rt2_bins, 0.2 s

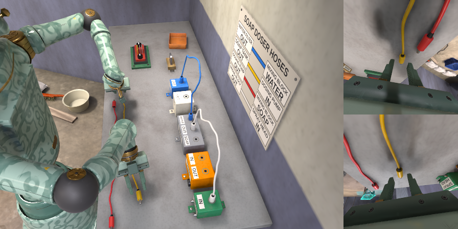R 464 -235 892, 11 -54 -84, 98 21 -1, 35. L 407 291 893, -1 55 -83, -100 -1 0, 35. Base. Camera 524 -644 1690, 10 68 -73, 99 -15 0

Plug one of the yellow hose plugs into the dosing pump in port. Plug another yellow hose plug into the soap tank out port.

0 129 124 115 127 127 128 173 128 133 115 128 128 127 174 128 128 128
